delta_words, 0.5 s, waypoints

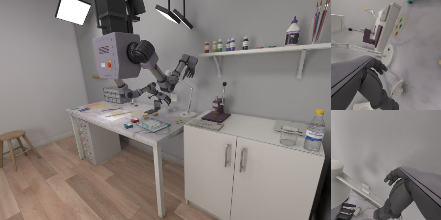R 180 135 1529, -41 83 38, 45 -18 88, 76, tips 15 1 125, 25 93 126, 5 92 125, -15 93 122, -38 92 108. L -21 415 1656, 35 83 44, -80 3 59, 84, tips 15 3 124, 25 -96 126, 5 -96 125, -15 -97 122, -38 -95 107. Base. Camera 1270, -1 28 96, 100 5 0

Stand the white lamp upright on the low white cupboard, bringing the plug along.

R left 11 down 1 away 13 ccw 2 open 1t500500500i500500500m500500500r500499500l500500500 L right 11 down 13 near 4 tipaway 2 cw 2 tipleft 1 close 1t500500500i500500500m500499500r500500500l500500500 B500500500
